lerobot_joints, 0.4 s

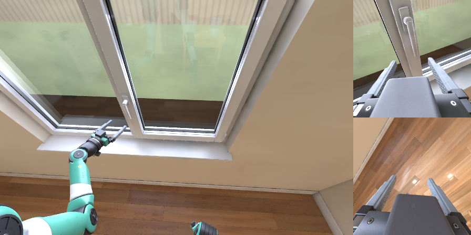R joints -34 43 12 0 -55 34, 335 25 982, 0 0 -100, 0 -100 0, 80. L joints 82 6 93 -117 50 109, 226 647 1238, 76 60 -24, 59 -80 -11, 80. Torso joints 592. Base. Camera 243 66 1828, 36 56 -74, 84 -54 0
{"right_j1.pos": -33.9, "right_j2.pos": 42.7, "right_j3.pos": 12.5, "right_j4.pos": 0.0, "right_j5.pos": -55.2, "right_j6.pos": 33.9, "right_grip.pos": 100, "left_j1.pos": 82.4, "left_j2.pos": 6.5, "left_j3.pos": 93.0, "left_j4.pos": -117.2, "left_j5.pos": 49.7, "left_j6.pos": 109.0, "left_grip.pos": 100, "t1.pos": 591.8, "forward.pos": 0.0, "left.pos": 0.0, "turn_left.pos": 0.0}

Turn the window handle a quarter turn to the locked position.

{"right_j1.pos": -33.8, "right_j2.pos": 42.6, "right_j3.pos": 12.5, "right_j4.pos": 0.0, "right_j5.pos": -55.1, "right_j6.pos": 33.8, "right_grip.pos": 100, "left_j1.pos": 84.9, "left_j2.pos": 4.0, "left_j3.pos": 96.9, "left_j4.pos": -116.5, "left_j5.pos": 52.6, "left_j6.pos": 108.9, "left_grip.pos": 100, "t1.pos": 591.8, "forward.pos": -0.1, "left.pos": 0.2, "turn_left.pos": 0.0}
